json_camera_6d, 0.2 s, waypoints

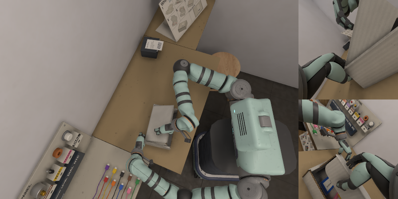R 79 179 1035, -3 37 93, -100 0 -3, 49, tips 13 9 104, 18 70 105, 4 70 105. L -34 224 1122, 15 -4 99, 2 100 4, 4, tips 12 -31 104, 18 -47 106, 3 -47 105. Base. Camera 1977, -8 -37 -93
{"right": {"position": [0.079, 0.179, 1.035], "rotation": [0.012, 0.929, -0.370, -1.000, 0.002, -0.028], "gripper": 0.049, "thumb": [0.013, 0.009, 0.104], "index": [0.018, 0.070, 0.105], "middle": [0.004, 0.070, 0.105]}, "left": {"position": [-0.034, 0.224, 1.122], "rotation": [0.988, -0.015, -0.151, 0.022, 0.999, 0.042], "gripper": 0.004, "thumb": [0.012, -0.031, 0.104], "index": [0.018, -0.047, 0.106], "middle": [0.003, -0.047, 0.105]}, "base": [0.000, 0.000, 0.000]}

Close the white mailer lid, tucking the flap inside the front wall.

{"right": {"position": [0.084, 0.185, 1.046], "rotation": [0.021, 0.928, -0.372, -0.995, -0.016, -0.095], "gripper": 0.049, "thumb": [0.013, 0.008, 0.104], "index": [0.018, 0.071, 0.105], "middle": [0.004, 0.071, 0.105]}, "left": {"position": [-0.034, 0.224, 1.122], "rotation": [0.988, -0.016, -0.151, 0.022, 0.999, 0.042], "gripper": 0.003, "thumb": [0.012, -0.032, 0.104], "index": [0.018, -0.047, 0.105], "middle": [0.003, -0.048, 0.105]}, "base": [0.000, 0.000, 0.000]}
